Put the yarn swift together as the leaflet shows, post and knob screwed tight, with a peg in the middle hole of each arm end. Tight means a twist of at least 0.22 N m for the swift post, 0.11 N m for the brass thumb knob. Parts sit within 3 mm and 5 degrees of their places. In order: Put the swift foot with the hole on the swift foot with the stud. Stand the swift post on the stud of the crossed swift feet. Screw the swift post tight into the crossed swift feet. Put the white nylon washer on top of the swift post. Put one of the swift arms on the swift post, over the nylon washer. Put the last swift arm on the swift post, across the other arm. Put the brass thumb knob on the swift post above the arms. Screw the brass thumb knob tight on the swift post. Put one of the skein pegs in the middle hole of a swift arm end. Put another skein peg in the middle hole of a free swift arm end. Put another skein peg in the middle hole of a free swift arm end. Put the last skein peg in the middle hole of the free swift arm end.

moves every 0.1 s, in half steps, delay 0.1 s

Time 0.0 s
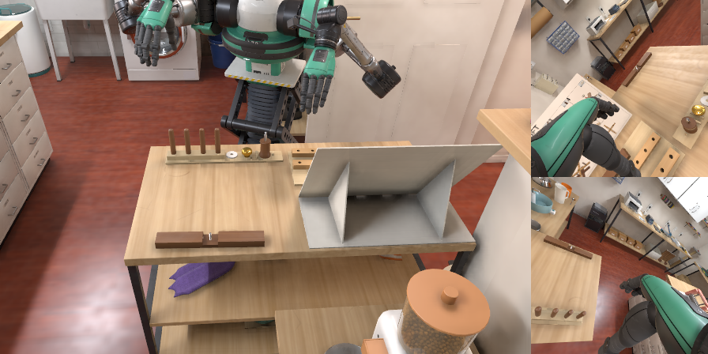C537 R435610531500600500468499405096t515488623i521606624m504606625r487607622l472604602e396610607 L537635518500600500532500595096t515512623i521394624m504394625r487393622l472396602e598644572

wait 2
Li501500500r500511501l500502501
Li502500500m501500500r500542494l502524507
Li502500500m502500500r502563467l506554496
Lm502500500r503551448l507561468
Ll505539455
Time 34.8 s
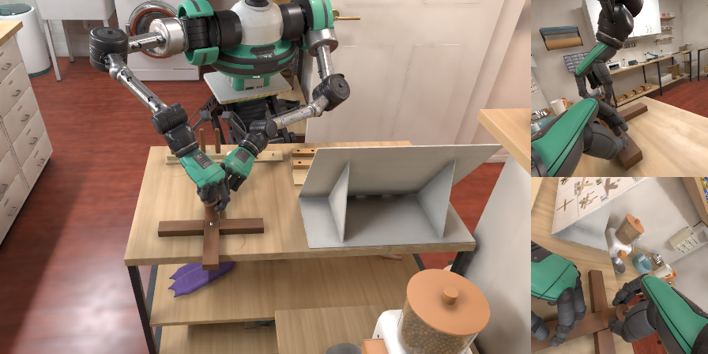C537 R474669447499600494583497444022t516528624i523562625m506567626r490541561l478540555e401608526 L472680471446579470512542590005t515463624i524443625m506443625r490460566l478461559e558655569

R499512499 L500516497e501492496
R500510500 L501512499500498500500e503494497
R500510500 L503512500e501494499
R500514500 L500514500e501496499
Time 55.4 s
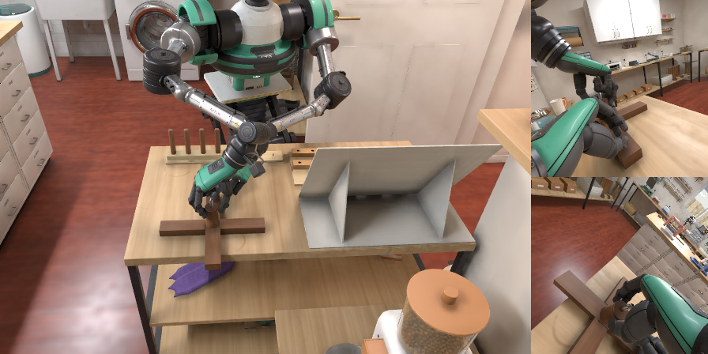C537 R474674445500600499406500465028t516527624i524569626m506570626r490543556l478542551e438615511 L472682471445578469511543590004t515462624i524443625m506443625r490460566l478461559e559653568

R500502503501394499500t499494500m500505499r500499502
R500502500501394499500m500503499r500498506l500499504e403496537
R497502500501394499500r500499504l501497505
R497500500500394497500m500499500r500499507l501498506
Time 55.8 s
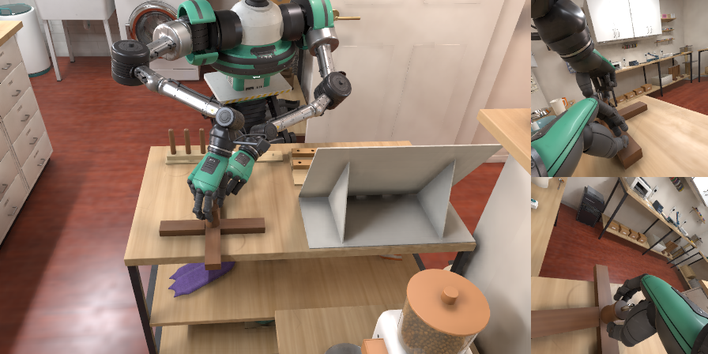C537 R474674446499600500471500404039t515521624i524574626m506574625r490541561l478540554e412612519 L472682471445578469511543590004t516462624i524443625m506443625r490460566l478461559e560653568

R497502500500398497500l501500503e437500539
R497502497500402497500r500499503l500501503 Lt495514502
R497500497500410497500r500500502l501500502
R496502496501418499500
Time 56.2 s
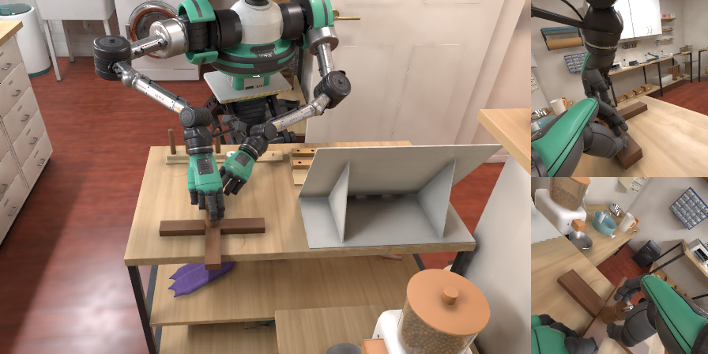C537 R474674447499600500536500407039t515520624i524574626m506574625r490540565l478540558e403613525 L472682471445578469511543590004t515462624i524443625m506443625r490460566l478461559e559652568

R497500494501420496500
R497502494501422496500 Lt495515502
R497500494501422499500
R499500496501416499500
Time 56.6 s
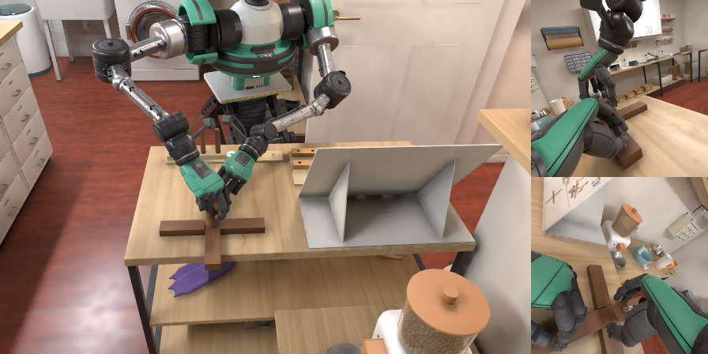C537 R473674446499600499586501449039t515520624i524574626m506574625r490540566l479539559e403616524 L472682470445578469511543590004t515462624i524443625m506443625r490460566l478461559e559653568

R499500496503404497500
R500502497501400499500
R500502497501408499500
R500502497501418499500
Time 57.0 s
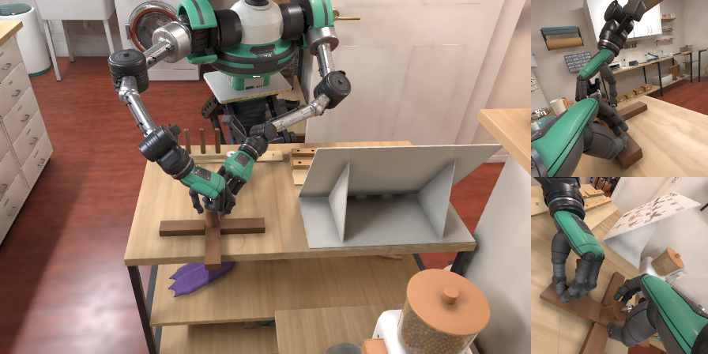C537 R473674446500600499600500509039t515520624i524574626m506574625r490540566l479539559e414619518 L472682470445578469511543590005t515463624i524443625m506443625r490460566l478461559e559653568

R500502500501444499500
R500500500501478501500
hold
hold
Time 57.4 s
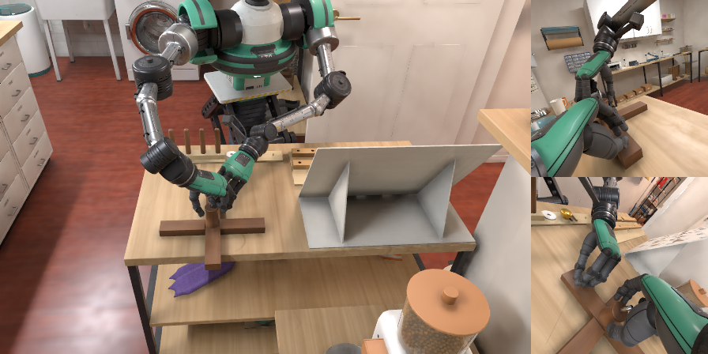C537 R473673446501600500591500541039t515520624i524574626m506574625r490540566l479539559e431620512 L472682470445578469511543590004t516463624i524443625m506443625r490460566l478461559e559653568

hold
hold
R500502497
R497504497
hold
